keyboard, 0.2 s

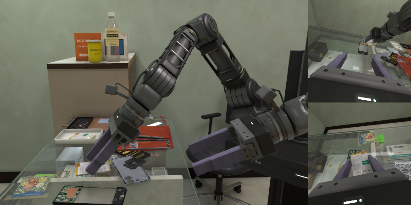R -156 295 575, -64 75 -16, -24 0 97, 60. L 90 240 489, -90 42 5, 5 0 100, 85. Camera 367, 0 24 97, 100 0 0

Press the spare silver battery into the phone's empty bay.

R> d10 f5 s26 e11 x3 L> s1
